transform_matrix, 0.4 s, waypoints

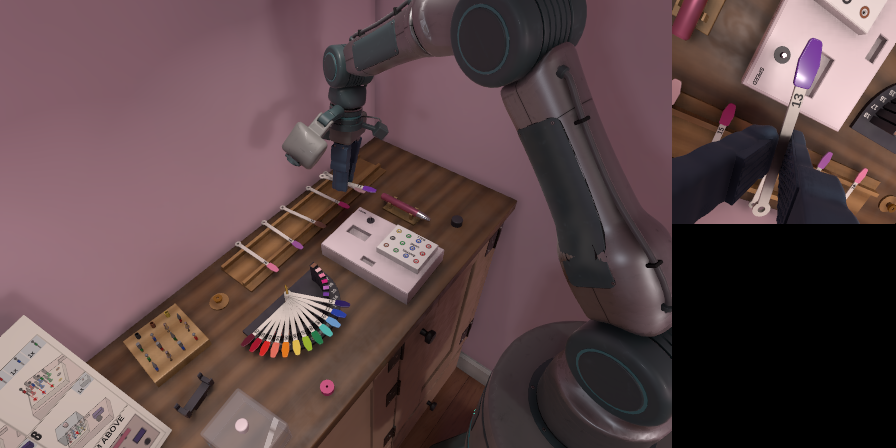R 612 -104 130, -5 22 -98, -27 94 22, 7. Camera 112 413 768, 49 -48 -73, -74 -67 -6
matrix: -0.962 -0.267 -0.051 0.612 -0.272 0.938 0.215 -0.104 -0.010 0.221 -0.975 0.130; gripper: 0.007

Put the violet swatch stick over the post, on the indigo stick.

matrix: -0.873 -0.472 -0.118 0.541 -0.487 0.845 0.220 0.026 -0.004 0.249 -0.968 0.130; gripper: 0.008
